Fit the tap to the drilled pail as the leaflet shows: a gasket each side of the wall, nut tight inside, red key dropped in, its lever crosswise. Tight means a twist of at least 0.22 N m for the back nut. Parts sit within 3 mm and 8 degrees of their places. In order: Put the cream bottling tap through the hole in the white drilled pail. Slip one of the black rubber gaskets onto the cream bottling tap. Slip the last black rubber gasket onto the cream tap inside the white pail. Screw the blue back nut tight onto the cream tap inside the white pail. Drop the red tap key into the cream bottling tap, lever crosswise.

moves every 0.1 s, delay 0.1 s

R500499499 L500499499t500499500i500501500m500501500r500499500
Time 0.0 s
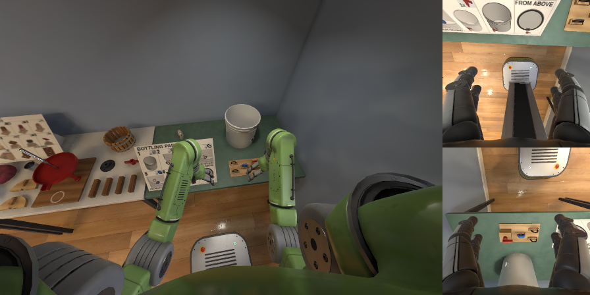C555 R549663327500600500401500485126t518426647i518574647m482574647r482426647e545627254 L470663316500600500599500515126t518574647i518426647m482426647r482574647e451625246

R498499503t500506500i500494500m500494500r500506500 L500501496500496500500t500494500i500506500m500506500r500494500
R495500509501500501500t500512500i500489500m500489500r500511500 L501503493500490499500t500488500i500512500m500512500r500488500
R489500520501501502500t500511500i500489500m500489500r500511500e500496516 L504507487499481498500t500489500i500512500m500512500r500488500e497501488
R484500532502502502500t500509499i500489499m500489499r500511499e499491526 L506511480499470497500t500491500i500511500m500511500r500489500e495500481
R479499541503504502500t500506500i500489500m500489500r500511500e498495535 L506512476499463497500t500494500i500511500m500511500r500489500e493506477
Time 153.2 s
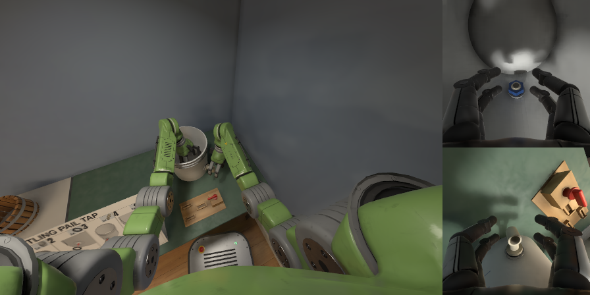C555 R493681341486596477462474411063t518460647i518539647m482540647r482460647e531629284 L459677356527596493541495591052t518534647i518466647m482466647r482534647e446623283

R508479487505481498500 L493453502499499506500
R504484483505471498500 L495449501499499504500
R500488481504463499500 L497447501500497503500
R497491478503459500500 L497448501501493502500
R495494477503458501500 L496454502501486502500
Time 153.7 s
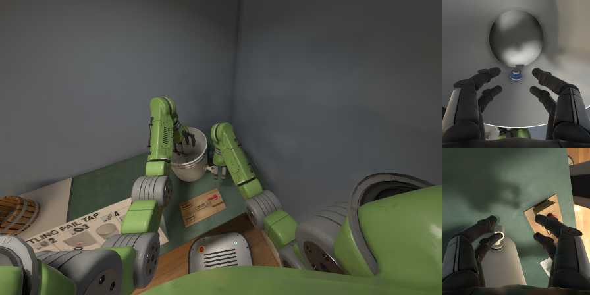C555 R497673334497599484504484401063t518460647i518539647m482540647r482460647e532625276 L454652357518598494537499593052t518534647i518466647m482466647r482534647e446612287

R492496476502458503500 L495462504501478503500
R489497475501458504500 L494474506501481503500
R487498476500457504500 L492486510499492504500
R487499478500457504500 L491496512499507504500
R488498480500457504500 L491501513500523504500
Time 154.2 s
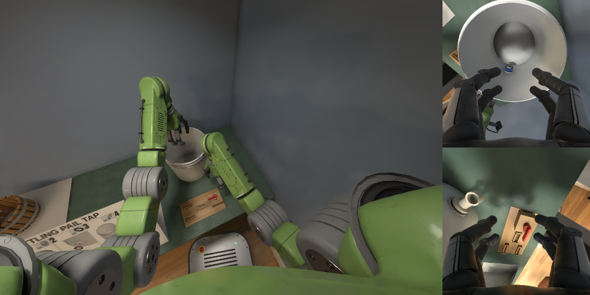C555 R492670322503599488575490435063t518460647i518539647m482540647r482460647e534621267 L451635361513599499511499599052t518534647i518466647m482466647r482534647e445600290

R490498482499457504500 L493502510500527503500
R492498483499458504500 L496501505501521502500
R493501484499460504500 L498500502502513501500
R495505486499463504500
R496508490499471503500
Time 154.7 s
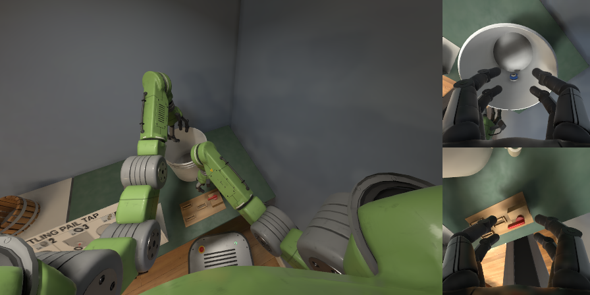C555 R486670312505599491599496510063t518460647i518539647m482540647r482460647e535618261 L447636366508600496546500589052t518534647i518466647m482466647r482534647e445595294

R498507495500482502500
R499506497500491501500
hold
R500500499500499501500
hold
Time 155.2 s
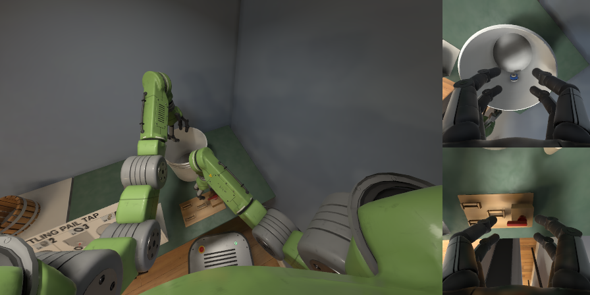C555 R485674309505600491591499541063t518460647i518539647m482540647r482460647e536618260 L447636366508600496547500588052t518534647i518466647m482466647r482534647e445595295

R501500499
hold
hold
R501503499500501499500
R501508498501501499500
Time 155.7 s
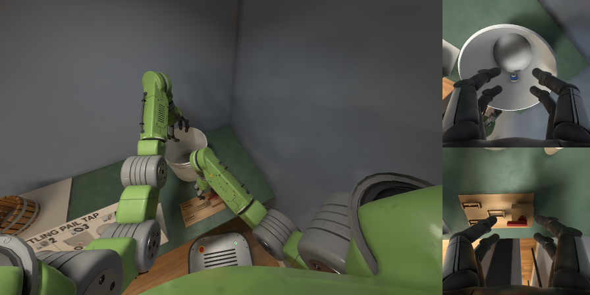C555 R485674309504600491591500541063t518460647i518539647m482540647r482460647e536619260 L447636366508600496547500588052t518534647i518466647m482466647r482534647e445595295

R502515498502501500500
R502520498502501500500
R502520498
R501516498501501500500
R500511499
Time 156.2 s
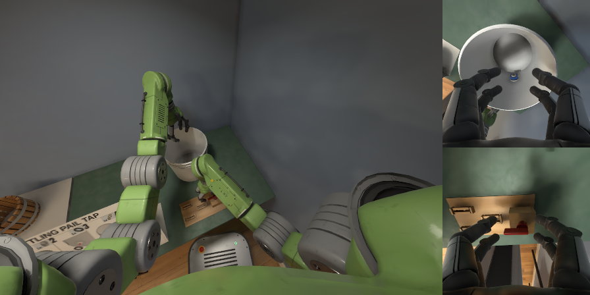C555 R486683309505600493592498540063t518460647i518539647m482540647r482460647e537623259 L447636366508600496547500588052t518534647i518466647m482466647r482534647e445595295

R500506499
hold
R501500499
hold
hold
R500500499t500503500i500497500m500497500r500503500
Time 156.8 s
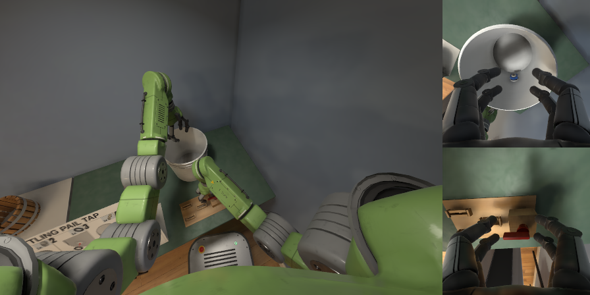C555 R486686309505600494592498539063t518460647i518539647m482540647r482460647e537624258 L447636366508600496547500588052t518534647i518466647m482466647r482534647e445595295

Rt500509500i500492500m500492500r500508500
Rt500505500i500496500m500496500r500504500
Rt500505499i500493499m500493499r500507499
Rt500502500i500498500m500498500r500502500
Rt500505500i500495500m500495500r500505500
Ri500496500m500496500r500504500
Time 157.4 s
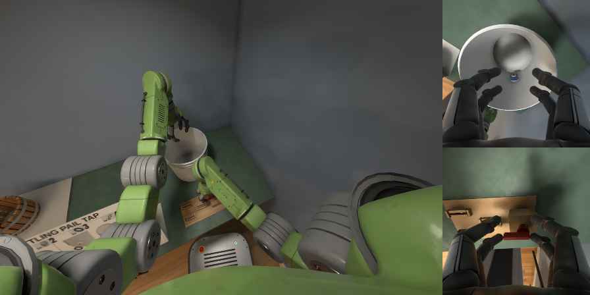C555 R486686309505600494592498539049t518467646i518532646m482533646r482467646e537624258 L447636366508600496547500588052t518534647i518466647m482466647r482534647e445595295

Rt500501500i500499500m500499500r500501500
Rt500504499i500494499m500493499r500507499
Rt500508498i500487497m500486497r500514497
Rt500512497i500483495m500481495r500519495
Rt500508497i500488496
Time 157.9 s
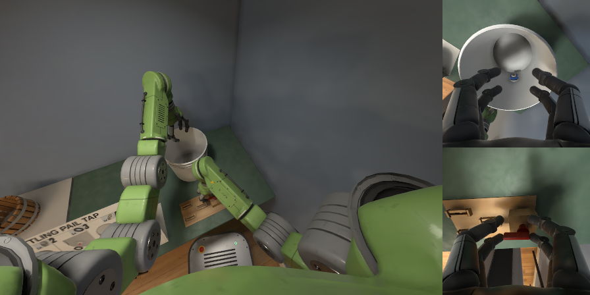C555 R486686309505600494592498539035t518474646i518525646m482531647r482469646e537624258 L447636366508600496547500588052t518534647i518466647m482466647r482534647e445595295

Rt500494501i500509502m500497500r500503500
Ri500513504m500496500
R500499499t500492503r500504501
R500496499m500494500r500505500
R500492499r500506500
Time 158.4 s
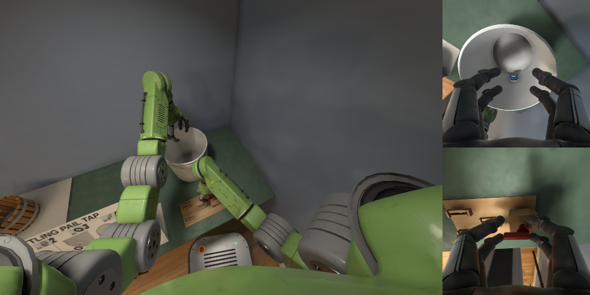C555 R486686309505600494592498539037t518473646i518526646m482531647r482469647e537624258 L447636366508600496547500588052t518534647i518466647m482466647r482534647e445595295

R501485499m500493499r500507499
R501478500r500507499
R500474500500501500500m500492499r500508499
R500473500500503500500m500492498r500508498
R501473503500509500500m500491498r500509498
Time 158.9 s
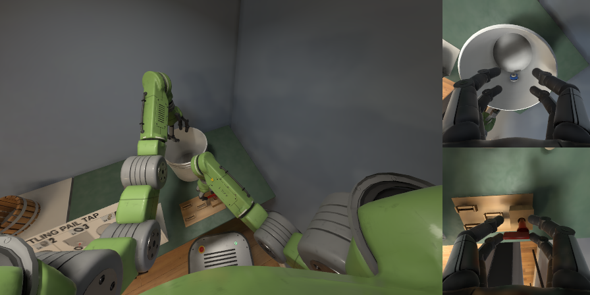C555 R486677309504600494592498539040t518472647i518528646m482531647r482469648e537621258 L447636366508600496547500588052t518534647i518466647m482466647r482534647e445595295

R502476506501518500500
R503480510501528501500m500490498r500510498
R504483514502536502500
R505486516502540501500m500489498r500511498
R507489516501542501500m500489497r500511497
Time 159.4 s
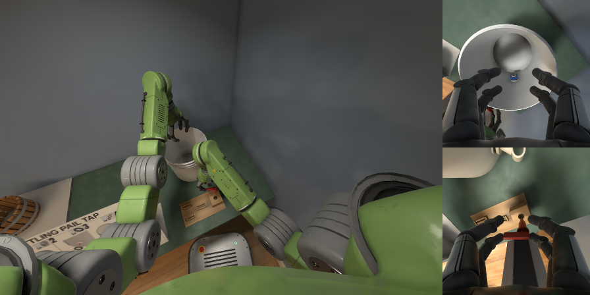C555 R487664314500600495600500498040t518472647i518528646m482531647r482469647e537618260 L447636366508600496547500588052t518534647i518466647m482466647r482534647e445595295

R508489517501542501500m500488497r500512497
R508489519500543501500e497500510
R508490522499543501500m500487497r500513497e496496513
R508492524498542502500e496496515
R506495524498542502500m500486497r500514496e496499515
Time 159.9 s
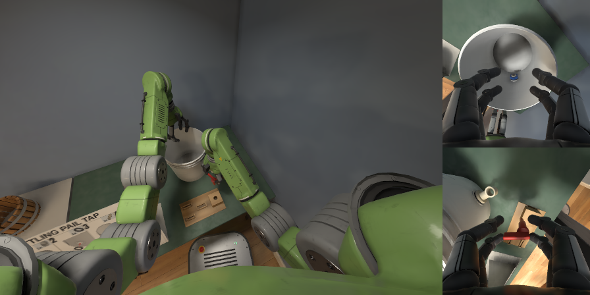C555 R491659325494600498566502425040t518472647i518528646m482531647r482469647e535619265 L447636366508600496547500588052t518534647i518466647m482466647r482534647e445596295

R504498525499542501500
R501501525499542501500m500485496r500515496
R499504524500541501500
R498509522501537500500m500484496r500515496
R498511518501531500500r500516496
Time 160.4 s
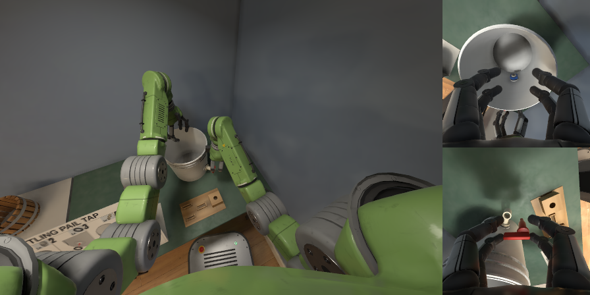C555 R492658339491600501492500400040t518472647i518528646m482531647r482470647e532621274 L447636366508600496547500588052t518534647i518466647m482466647r482534647e445595294

R499509511501520500500
R500506505501511500500m500483496
R500503501500505500500r500517496
Rm500482495
R500500499r500518496
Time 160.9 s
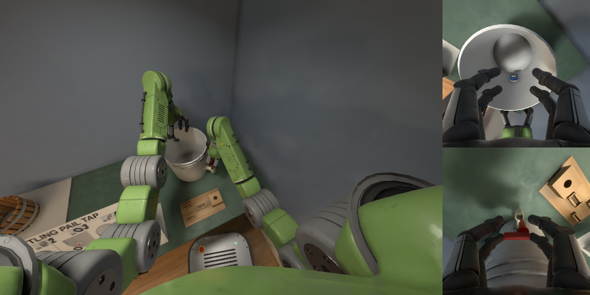C555 R491663345492600504459500409040t518472647i518528646m482530647r482470647e531625278 L447636366508600496547500588052t518534647i518466647m482466647r482534647e446595294

Rm500481495
Rr500519495
Rm500481495
Rm500480495r500520495
R501501500501501500500
R501503500
R501507500501501499500m500479495r500521495
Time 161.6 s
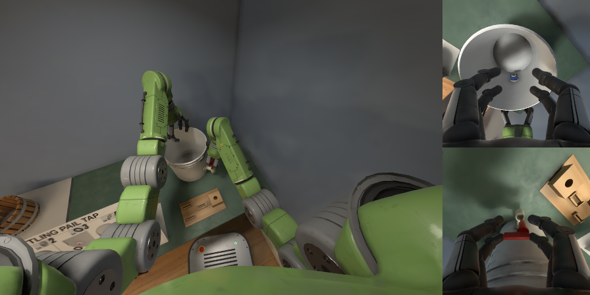C555 R491664345492600505458501409040t518472647i518528646m482530647r482470647e531625278 L447635366508600496547500588052t518534647i518466647m482466647r482534647e445595294

R501510501501501498500m500479494
R501513501501501498500r500522494
R500515500m500478494
R500516499
R501515498r500523494
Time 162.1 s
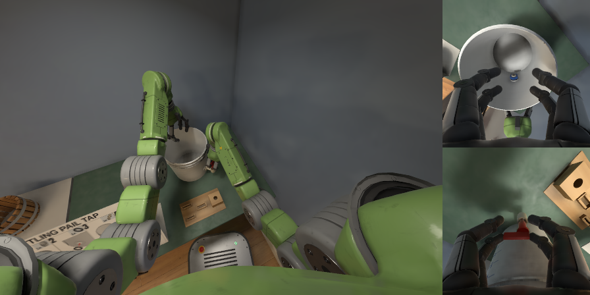C555 R492671346495600506457503410040t518472647i518528646m482530647r482470647e531628277 L447636366508600496547500588052t518534647i518466647m482466647r482534647e446595294

R501513499m500477494
R501511499m500477493
R500510499m500476493r500524493
R500509499
R500507499
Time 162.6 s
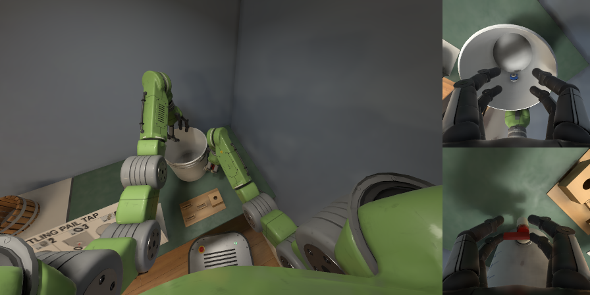C555 R492678346495600506457503410040t518472647i518528646m482530647r482470647e531631276 L447636366508600496547500588052t518534647i518466647m482466647r482534647e445595294

R500504499m500475493r500525493
hold
Rm500475492
Rm500474492r500526492
hold
Rt500497500i500503501m500476493r500523493
Rt500491500i500509500m500482494r500517494
Rt500486500i500514500m500489496r500511496
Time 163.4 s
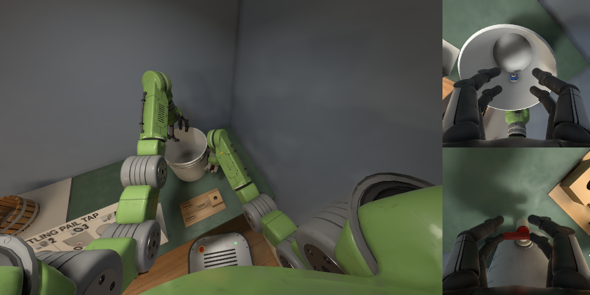C555 R492680346495600506457503410040t518472647i518528647m482530647r482470647e531632276 L447636366508600496547500588052t518534647i518466647m482466647r482534647e445595294

Rt500489500m500491496r500508497
Rm500493497r500506497
Rm500495498r500505498
Rm500498499r500503499
Rm500500499r500501500
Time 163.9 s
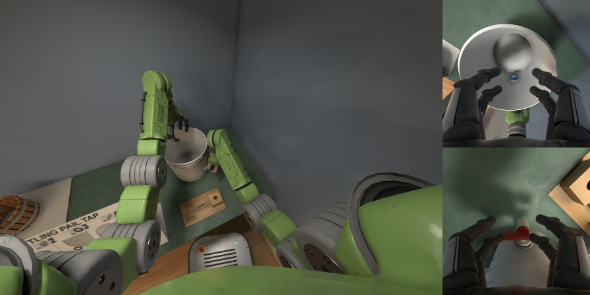C555 R492680346495600506457503410067t518458647i518541647m482531645r482469645e531632276 L447636366508600496547500588052t518534647i518466647m482466647r482534647e445595294

Rm500501500r500499500
Rm500503501r500497501
Rm500504501r500495501
Rm500506501r500493501
Rm500507501r500493501
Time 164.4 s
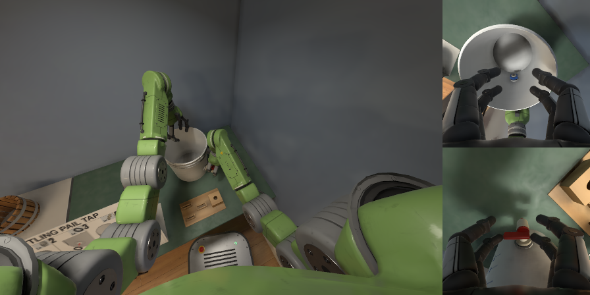C555 R492680346495600506457503410068t518458647i518542647m482534646r482466646e531632276 L447636366508600496547500588052t518534647i518466647m482466647r482534647e445595294

Rm500506501r500494500
R501499499
R501497499r500498500
R502494499
R503488498
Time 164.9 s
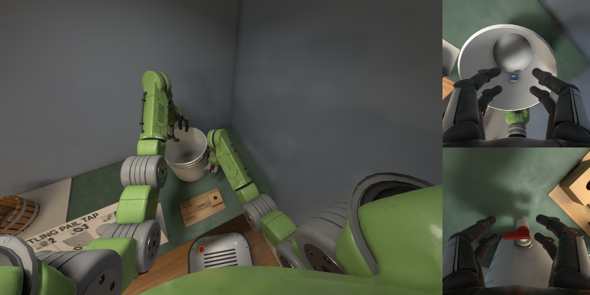C555 R492679346495600506457503410068t518458647i518542647m482541647r482458646e531631276 L447636366508600496547500588052t518534647i518466647m482466647r482534647e445595294

R505483496
R510478495
R514475493
R517474491
R517475491
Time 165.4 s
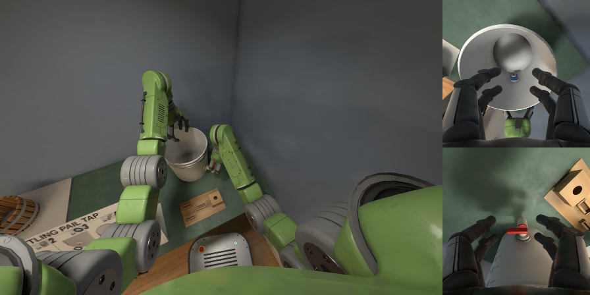C555 R496669344494600506457503410068t518458647i518542647m482541647r482458647e533629274 L447636366508600496547500588052t518534647i518466647m482466647r482534647e446595294

R513481493
R508488496
R504495498 L500500499
hold
R500499499
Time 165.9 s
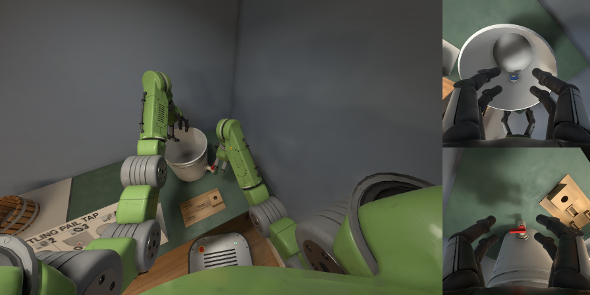C555 R502661342494600506457503410068t518458647i518542647m482541647r482458647e535625272 L447636366508600496547500588052t518534647i518466647m482466647r482534647e445595295

hold
hold
hold
hold
hold
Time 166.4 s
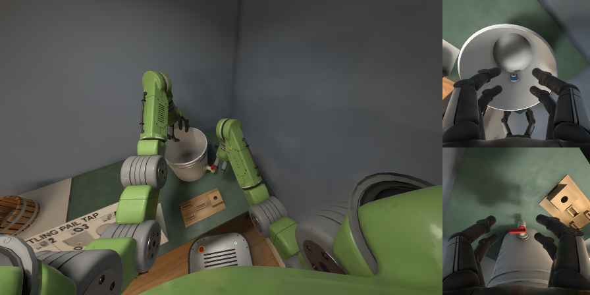C555 R502661341495600506457503410068t518458647i518542647m482541647r482458647e535625272 L447636366508600496547500588052t518534647i518466647m482466647r482534647e445595294

hold
hold
hold
hold
hold
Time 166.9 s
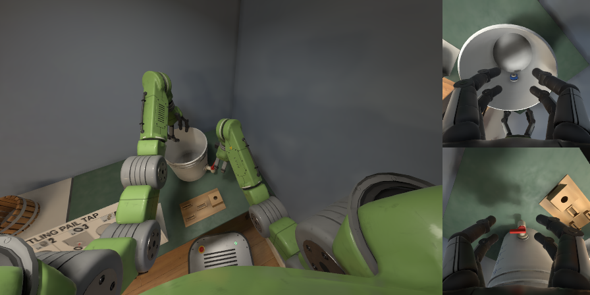C555 R502661341495600506457503410068t518458647i518542647m482541647r482458647e535625272 L447636366508600496547500588052t518534647i518466647m482466647r482534647e445595294

done
